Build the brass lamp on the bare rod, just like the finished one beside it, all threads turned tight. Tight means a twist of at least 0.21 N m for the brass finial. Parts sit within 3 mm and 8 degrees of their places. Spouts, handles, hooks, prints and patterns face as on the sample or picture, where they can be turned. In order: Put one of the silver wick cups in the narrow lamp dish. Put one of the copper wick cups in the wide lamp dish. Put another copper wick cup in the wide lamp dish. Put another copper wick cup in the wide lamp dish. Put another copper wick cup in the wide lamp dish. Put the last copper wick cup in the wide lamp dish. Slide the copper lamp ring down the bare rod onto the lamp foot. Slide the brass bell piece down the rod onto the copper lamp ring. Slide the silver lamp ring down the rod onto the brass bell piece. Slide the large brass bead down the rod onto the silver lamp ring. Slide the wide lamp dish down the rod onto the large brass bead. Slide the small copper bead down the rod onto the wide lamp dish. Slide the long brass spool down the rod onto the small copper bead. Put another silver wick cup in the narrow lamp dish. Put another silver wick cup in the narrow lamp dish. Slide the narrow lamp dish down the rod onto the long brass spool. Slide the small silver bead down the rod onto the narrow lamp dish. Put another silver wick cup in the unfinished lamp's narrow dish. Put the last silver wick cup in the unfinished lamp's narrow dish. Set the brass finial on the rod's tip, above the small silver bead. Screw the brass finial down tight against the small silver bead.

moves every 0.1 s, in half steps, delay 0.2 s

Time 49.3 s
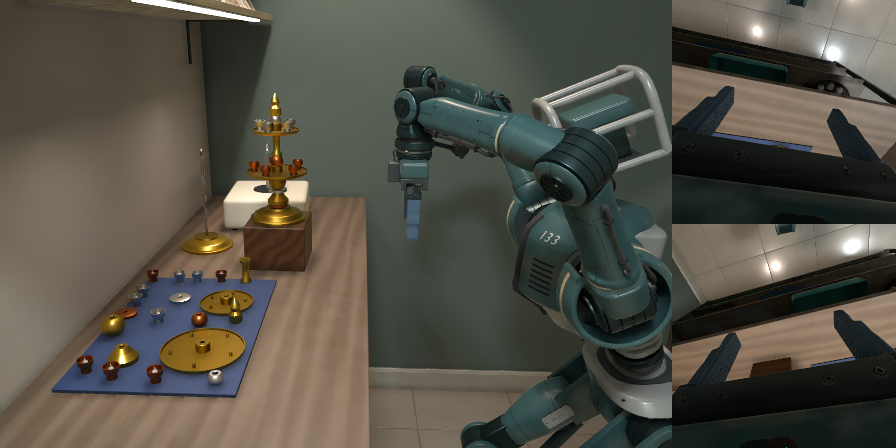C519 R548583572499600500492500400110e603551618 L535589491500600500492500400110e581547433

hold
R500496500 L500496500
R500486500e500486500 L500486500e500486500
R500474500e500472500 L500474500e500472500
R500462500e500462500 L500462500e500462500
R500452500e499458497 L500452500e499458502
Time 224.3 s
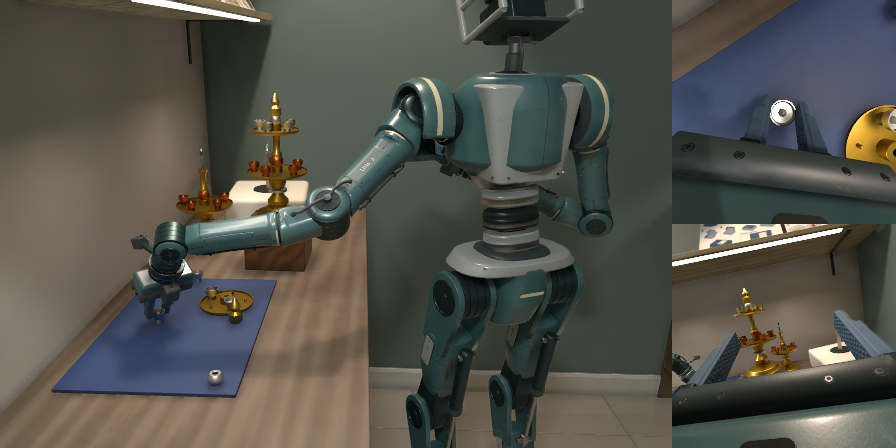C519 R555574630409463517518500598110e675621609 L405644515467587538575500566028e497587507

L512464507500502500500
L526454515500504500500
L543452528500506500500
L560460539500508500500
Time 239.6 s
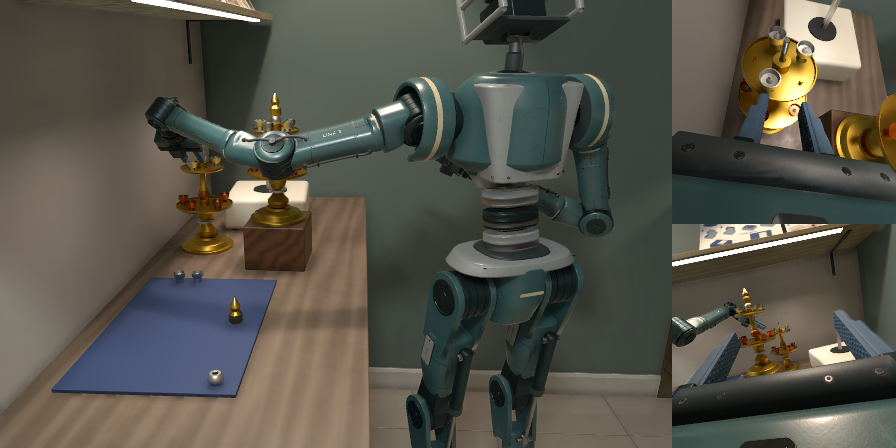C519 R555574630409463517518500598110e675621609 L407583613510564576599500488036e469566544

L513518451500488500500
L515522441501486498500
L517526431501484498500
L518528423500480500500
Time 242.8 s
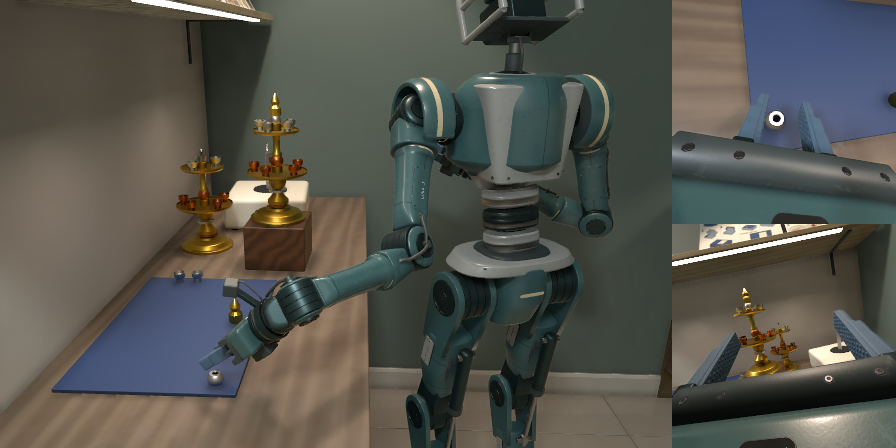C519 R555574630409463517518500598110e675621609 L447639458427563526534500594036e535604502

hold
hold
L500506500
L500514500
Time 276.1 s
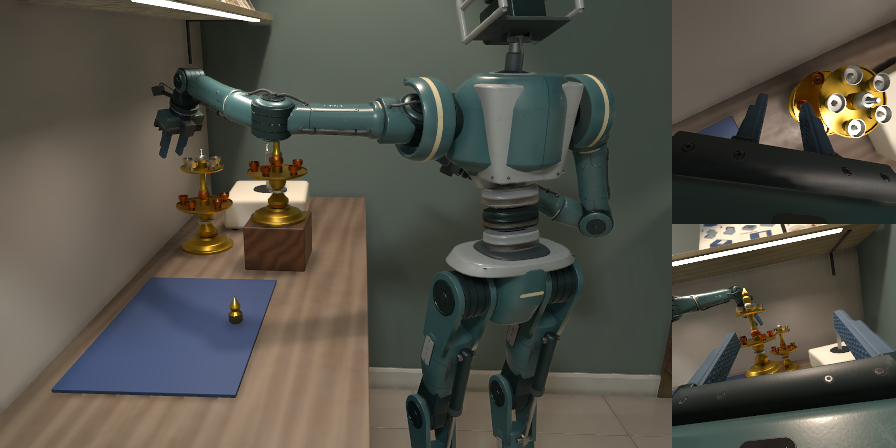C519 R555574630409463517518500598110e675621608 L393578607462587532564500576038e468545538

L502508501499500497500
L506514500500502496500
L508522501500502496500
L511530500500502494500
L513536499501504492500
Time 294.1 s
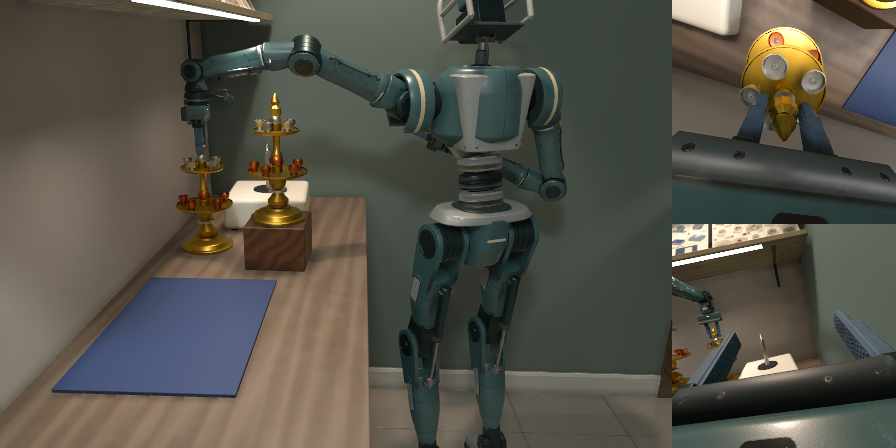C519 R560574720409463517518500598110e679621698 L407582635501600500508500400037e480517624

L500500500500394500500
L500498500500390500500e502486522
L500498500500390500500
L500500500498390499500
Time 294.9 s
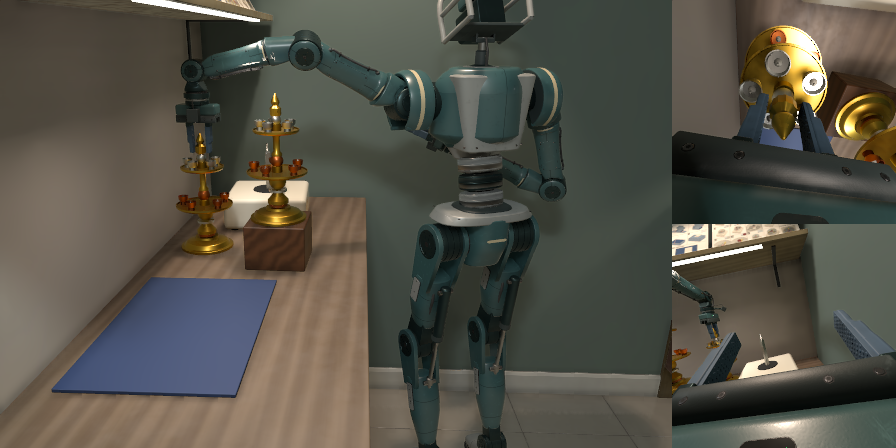C519 R560574720409463517518500598110e679621698 L407582634501600500600499507037e480513631

L500500500500390500500
L500500500500390500500
L500500500500388500500
L500500500500388500500e499498530
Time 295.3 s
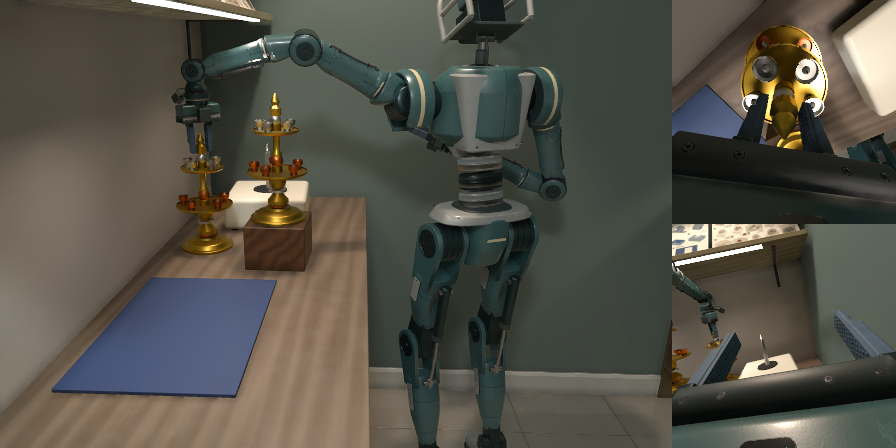C519 R560574720409463517518500598110e679621698 L407582634501600500570499571037e480512635

L500500500500390500500
L500500500498390499500
L500498500498390499500
L500500500500390500500
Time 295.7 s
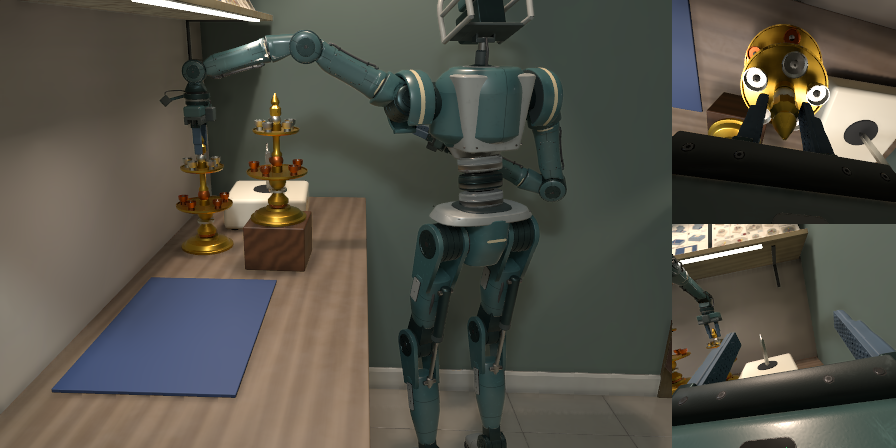C519 R560574720409463517518500598110e679621698 L407582634501600500496500600037e480511640

L500500500500390500500
L500500500500388500500
L500500500500388500500e497506529
L500500500500390500500
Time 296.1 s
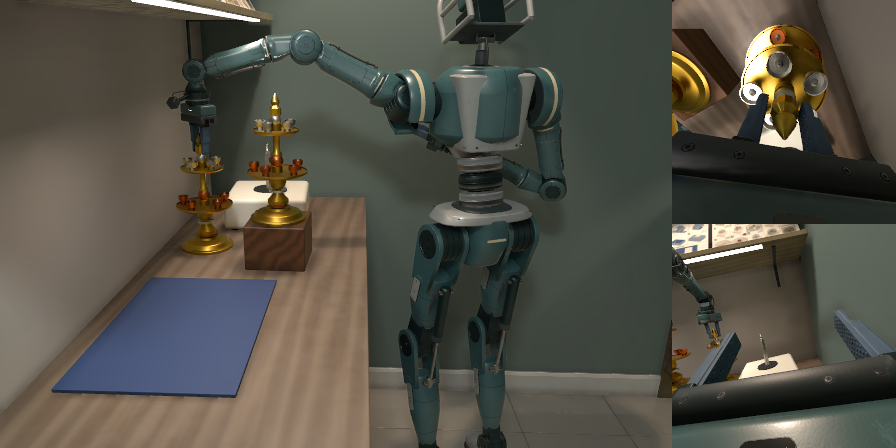C519 R560574720409463517518500598110e679621698 L407582634501600500424500565037e479512645

L500500500498390499500
L500500500500390500500
L500500500500390500500
L500500500500390500500
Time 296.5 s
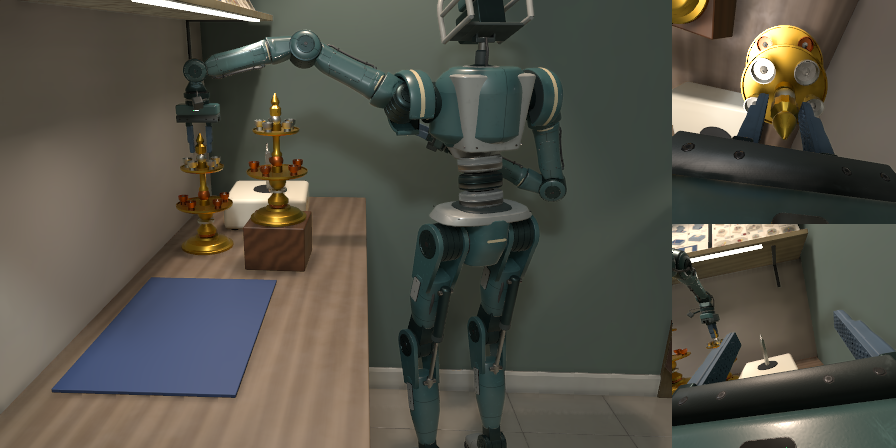C519 R560574720409463517518500598110e679621698 L407582634501600500401501488037e479513650

L500500500500390500500e495512522
L500500500500396500500
L500500500500434500500
hold
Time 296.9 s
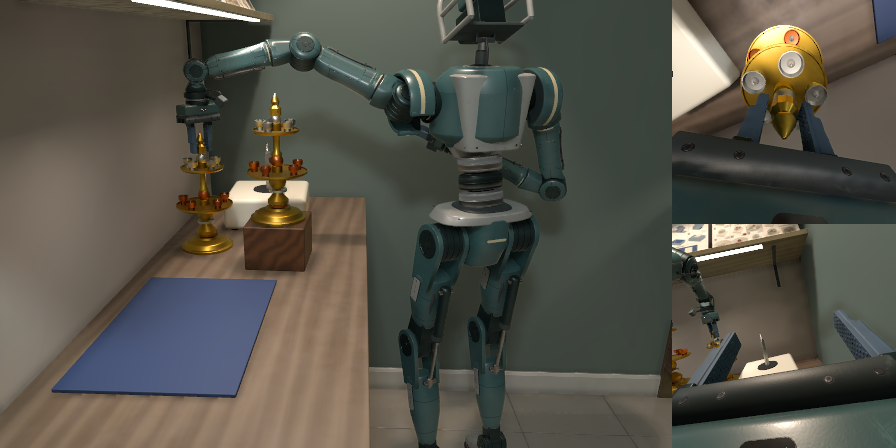C519 R560574720409463517518500598110e679621698 L407582634500600500441500419037e478515654

hold
L500500500500500500479
hold
hold
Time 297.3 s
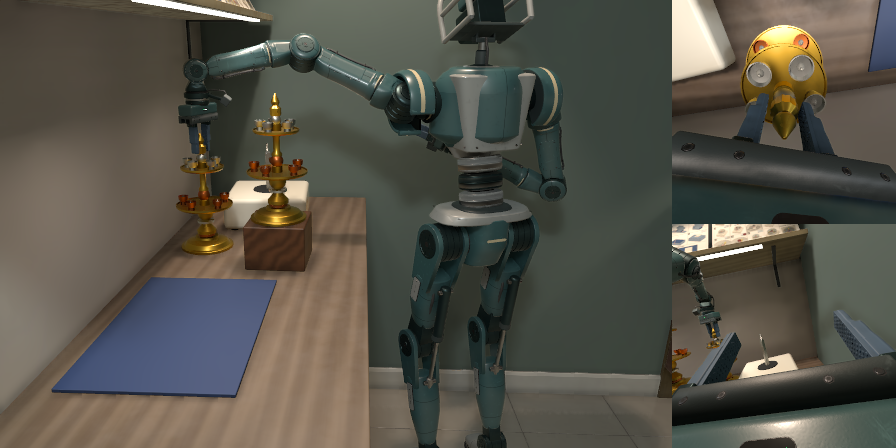C519 R560574720409463517518500598110e679621698 L407582634500600500457500409037e478516655

hold
L500500500501508498500
L500500500501544498500
L500500500500584500500
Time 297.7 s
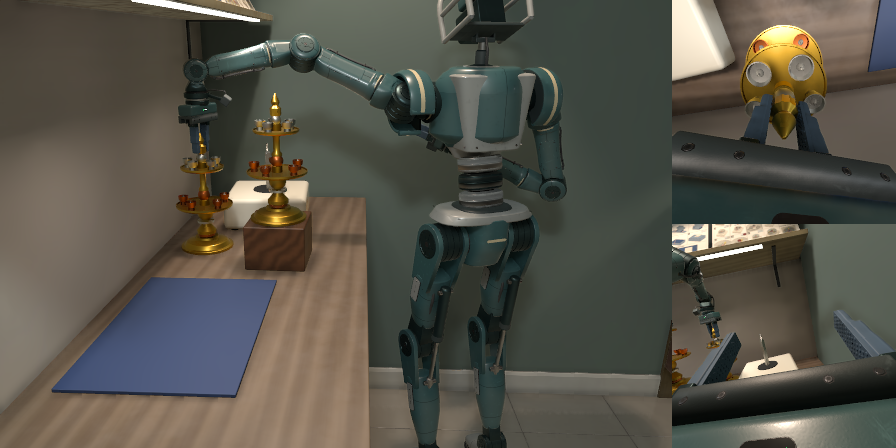C519 R560574720409463517518500598110e679621698 L407582634501600500456500410029e478516655

L500502500500604500500
L500502500500606500500e503492486
L500502500502606501500
L500502500500608500500
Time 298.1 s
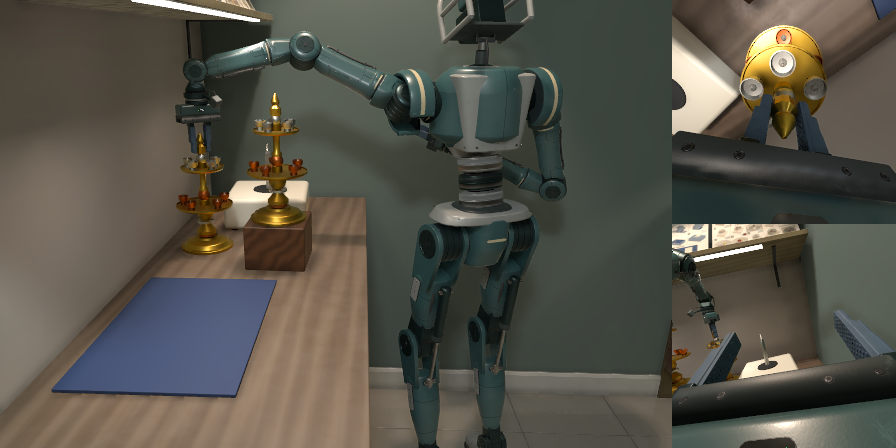C519 R560574720409463517518500598110e679621698 L407582634501600500413500451028e478514652

L500502500500608500500
L500502500500608500500
L502502501500606500500e502492484
L502502501501606498500
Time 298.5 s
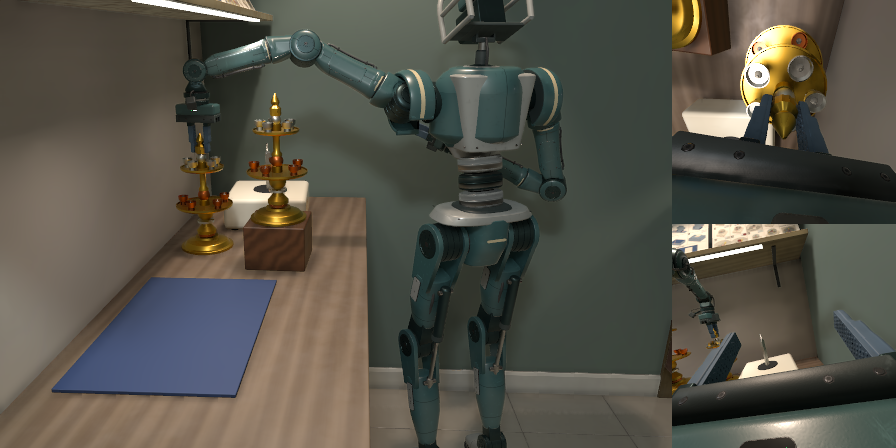C519 R560574720409463517518500598110e679621698 L407582634500600499404501528028e479513648

L502502501501608498500
L502502501501608498500
L502502501501606498500
L502502501501606498500e501500481
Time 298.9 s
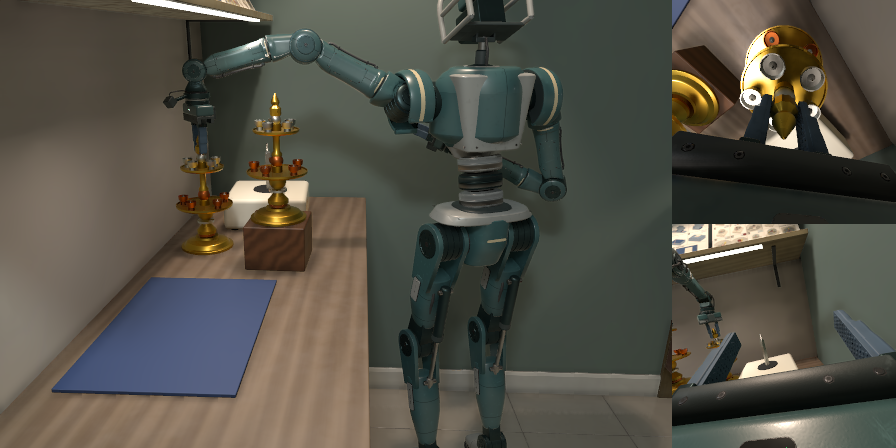C519 R560574720409463517518500598110e679621698 L407582634500600500453501588028e479511644

L502502501500608500500
L502502501500608500500
L502502501501606498500
L502502501501606498500
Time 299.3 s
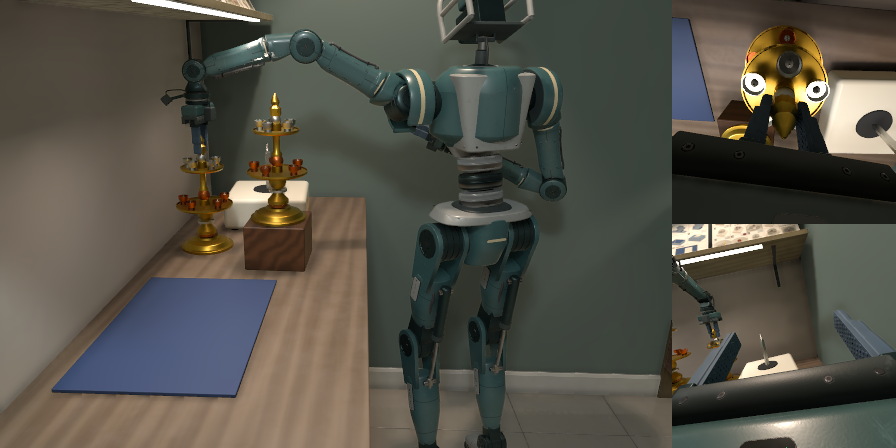C519 R560574720409463517518500598110e680621698 L407582634500600500530500595028e480511639

L502502501501608498500e500506483
L502502501501608498500
L502502501501608498500
L502502501501606498500
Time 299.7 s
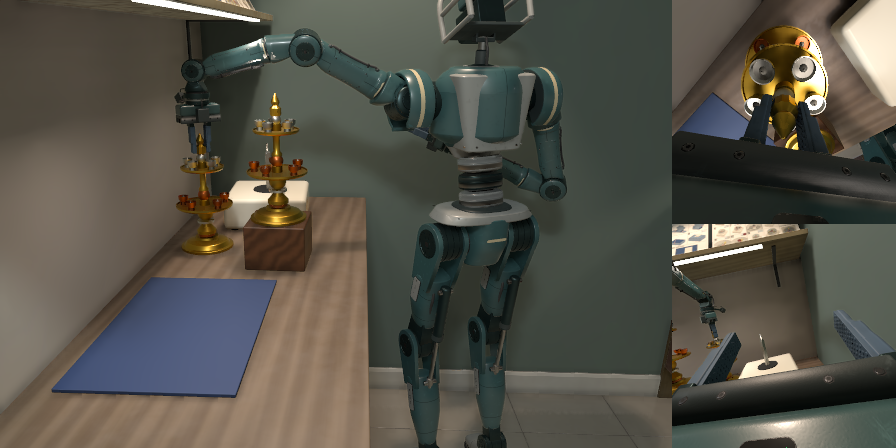C519 R560574720409463517518500598110e680621698 L407582634500600500589500545028e480512634

L502502501501606498500
L502502501501608498500
L502502501501608498500e500510485
L502502501501606498500
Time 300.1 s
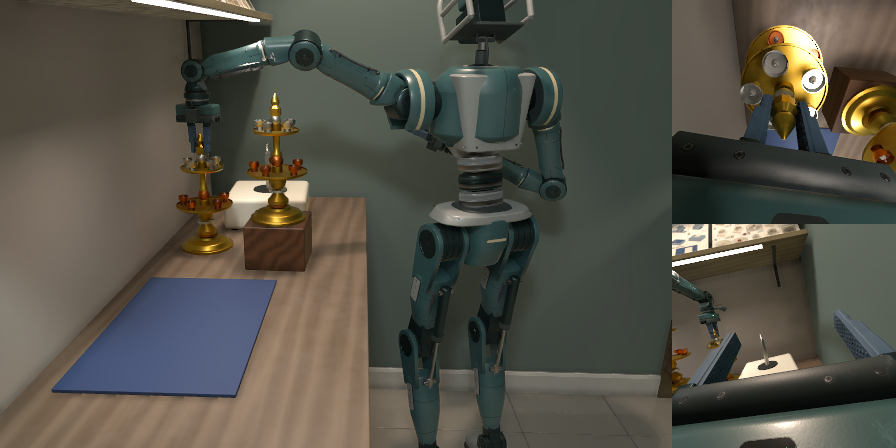C519 R560574720409463517518500598110e679621698 L407582634500600499595500468028e480513629

L502502501501606498500
L502502501501600498500
L502502501501564498500
hold
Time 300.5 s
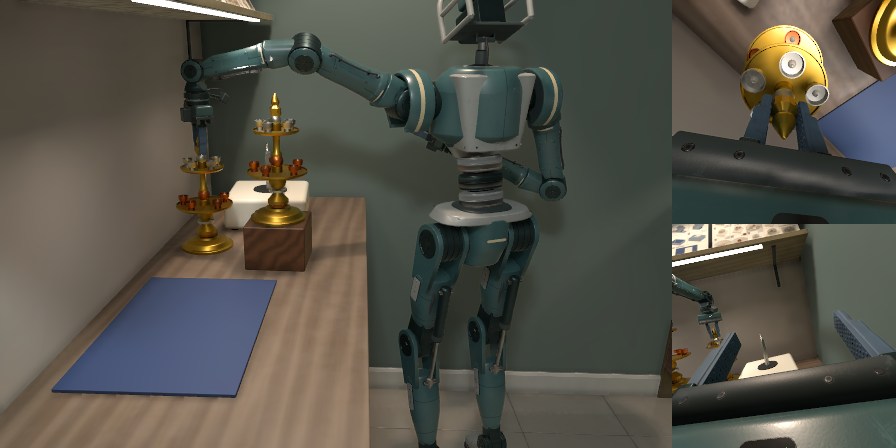C519 R560574720409463517518500598110e679621698 L407582634500600500544500410028e480515626

hold
L502502501500500500500
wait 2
L502502501501500498510
L500502500501500498509
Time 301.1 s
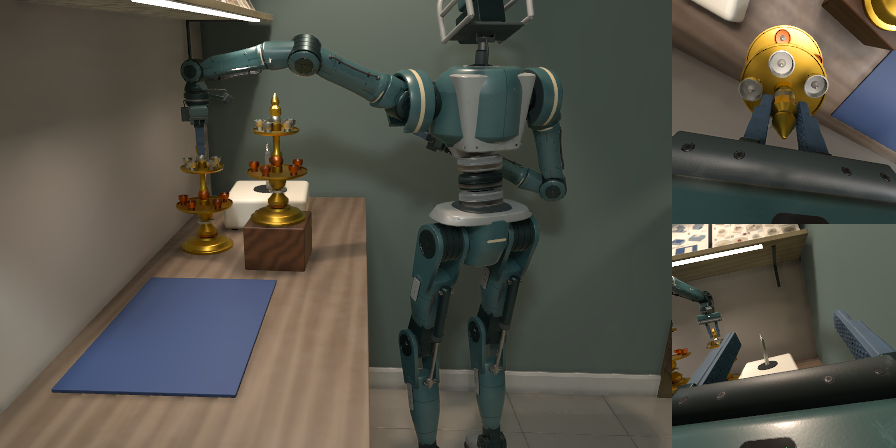C519 R560574720409463517518500598110e679621698 L407582634500600500526500404028e480516624

L500500500500498500500
hold
L500498500500492500500
L500500500500456500500
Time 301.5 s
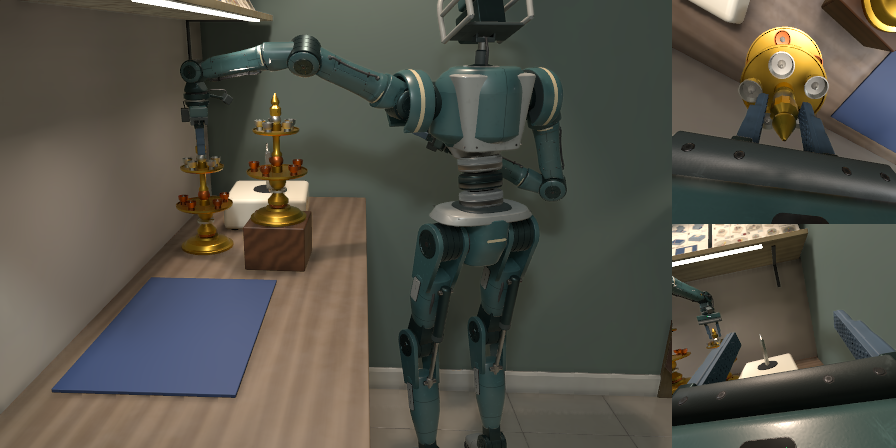C519 R560574720409463517518500598110e679621698 L407582635501600500527500404037e480517624

L500502500500416500500e501488518
L501500498500396500500
L498498499500394500500
L500498500500394500500
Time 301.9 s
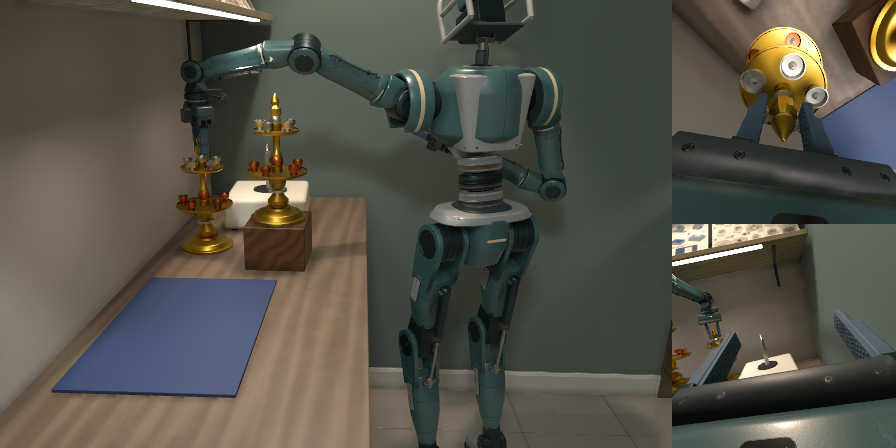C519 R560574720409463517518500598110e679621698 L407582634501600500571500429037e480515627

L500500500498392499500
L500500500498392499500
L498500499500392500500e499492523
L500500500500394500500
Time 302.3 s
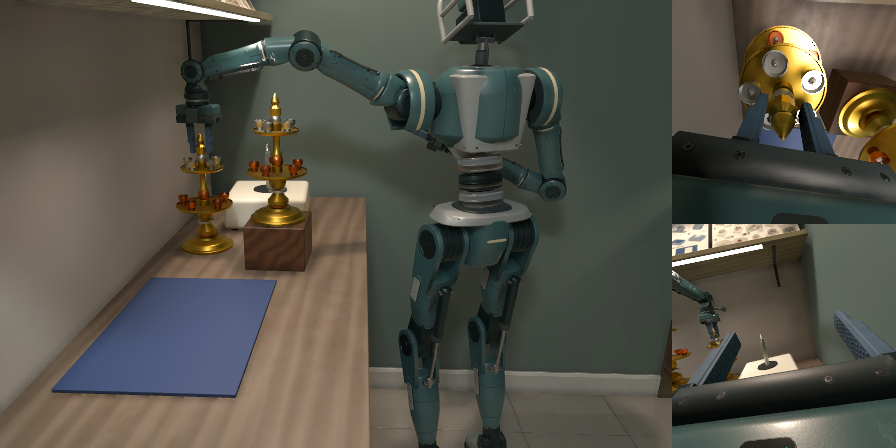C519 R560574720409463517518500598110e679621698 L407582634501600500600499501037e480513631

L500500500500394500500
L500500500500392500500
L500500500500392500500
L500500500498394499500
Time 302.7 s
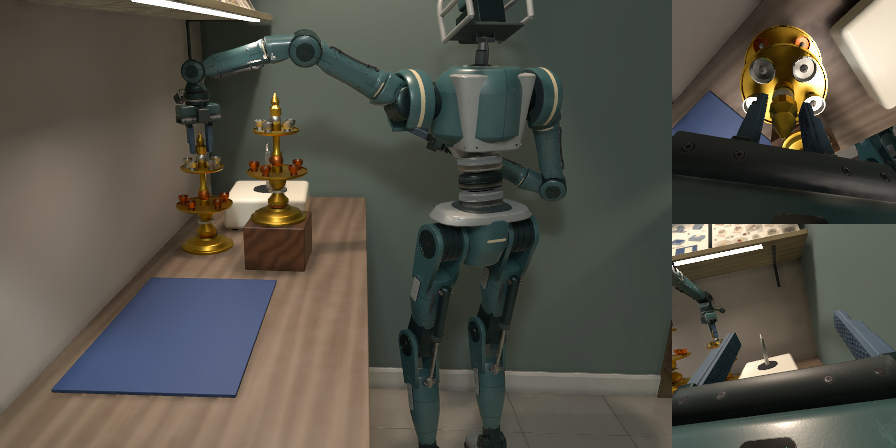C519 R560574720409463517518500598110e679621698 L407582634501600500576499565037e480512634

L500500500498394499500e499498530
L500500500500392500500
L500500500500392500500
L500500500500394500500
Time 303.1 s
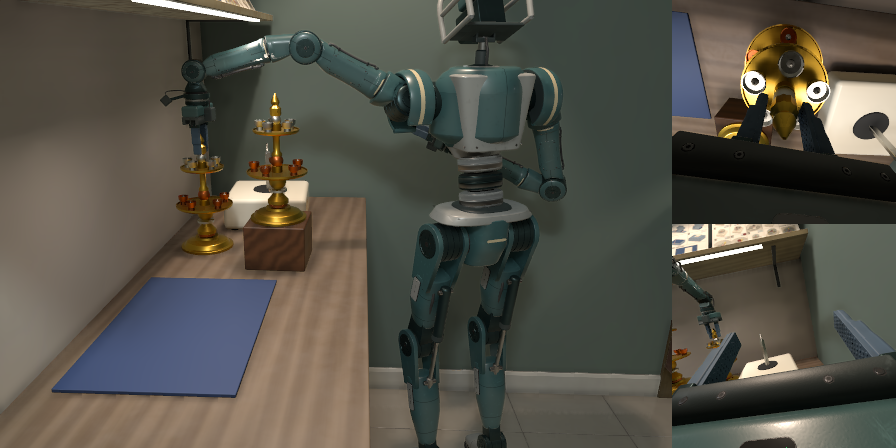C519 R560574720409463517518500598110e679621698 L407582634501600500507500600037e480511639

L500500500498394499500
L500500500498394499500e497504529
L500500500500392500500
L500500500500392500500
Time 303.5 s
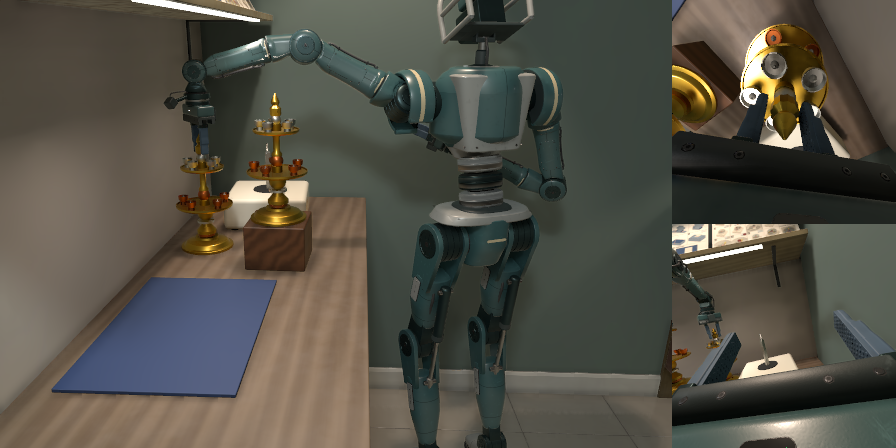C519 R560574720409463517518500598110e679621698 L407582634501600500433501574037e479512644

L500500500500394500500
L500500500500394500500
L500500500500392500500e497510524
L500500500500392500500
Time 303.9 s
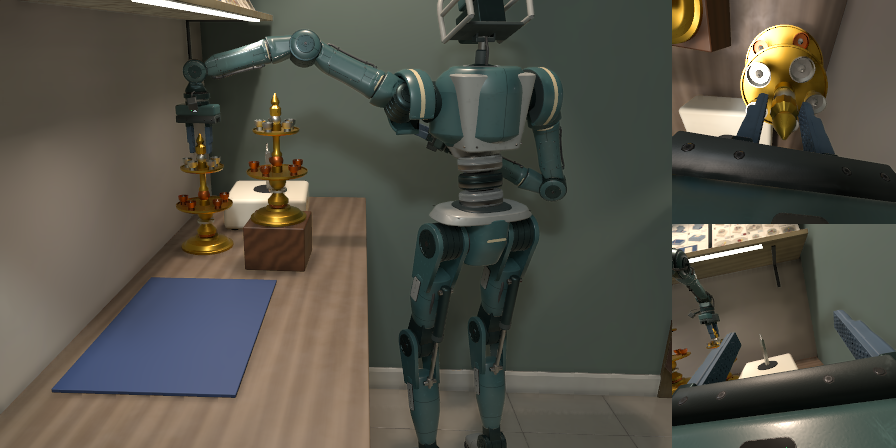C519 R560574720409463517518500598110e680621698 L407582634501600500400501504037e479513649

L500500500498394499500
L500500500500394500500
L500500500500400500500
L500500500500436500500
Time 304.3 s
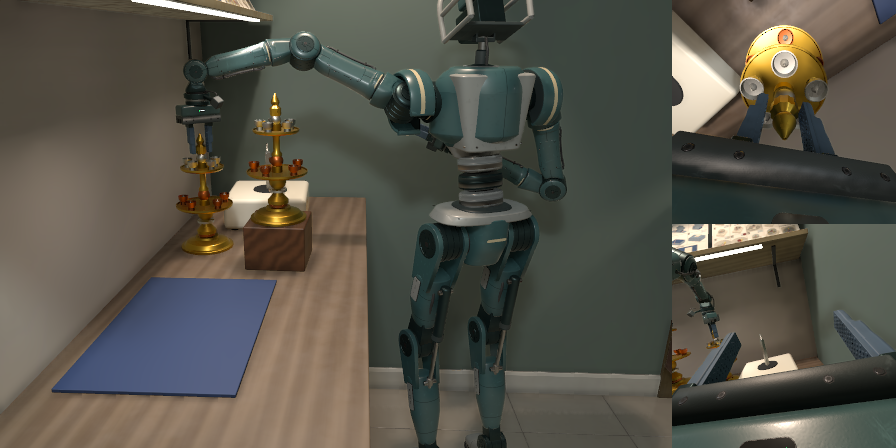C519 R560574720409463517518500598110e679621698 L407582634501600500427500432037e478515653

hold
hold
L501500498500500500479
hold
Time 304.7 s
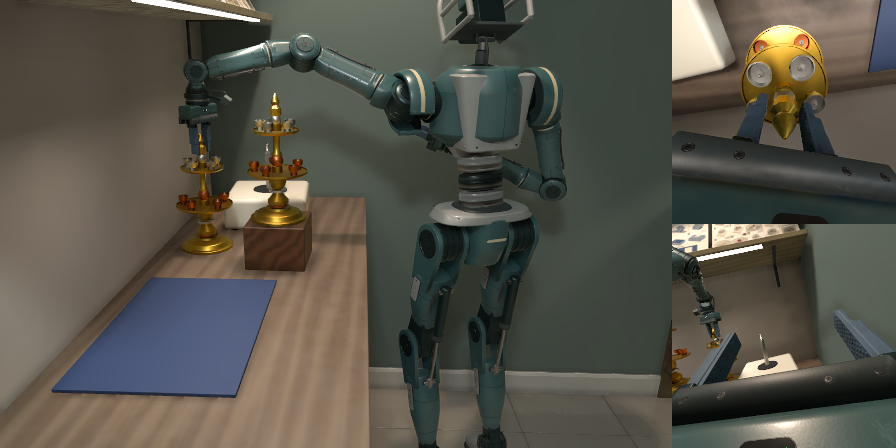C519 R560574720409463517518500598110e679621698 L407582634500600500458500409037e478516655

L500500500
hold
L500500500500508500500
L500500500500546500500
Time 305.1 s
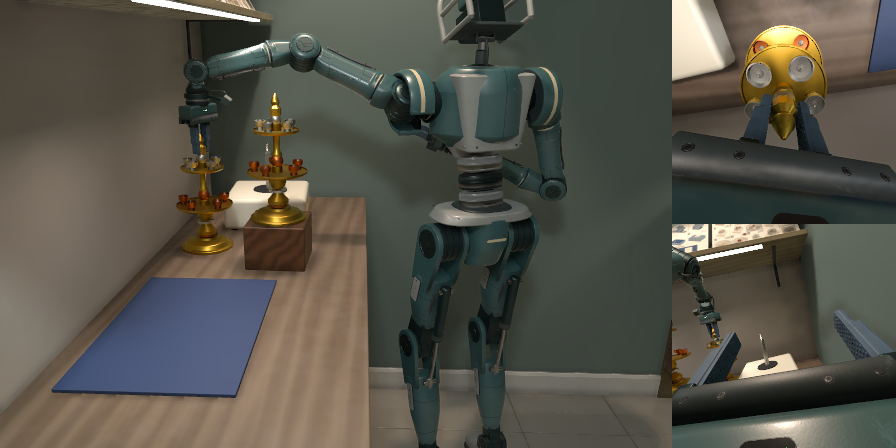C519 R560574720409463517518500598110e679621698 L407582634500600500458500409029e478515655

L500500500500584500500e500496489
L500500500500604500500
L500500500500608500500
L500500500500608500500
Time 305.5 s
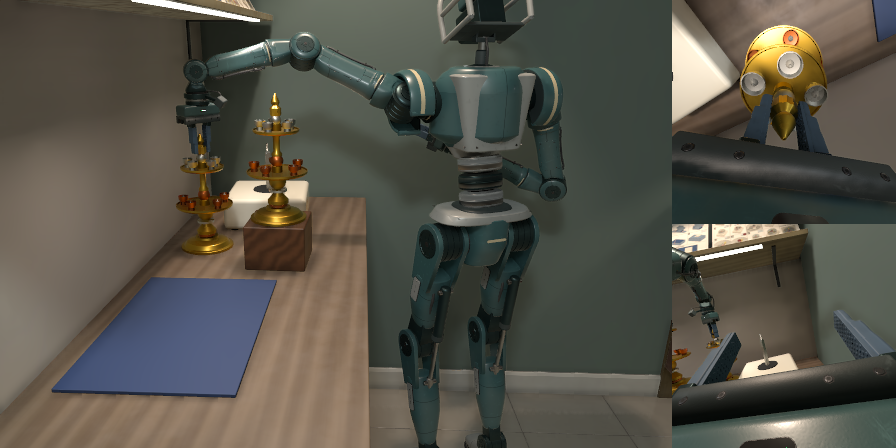C519 R560574720409463517518500598110e679621698 L407582634500600500425500434029e478515654

L500500500500606500500
L502500501500606500500e501494487
L502500501500608500500
L502500501500608500500
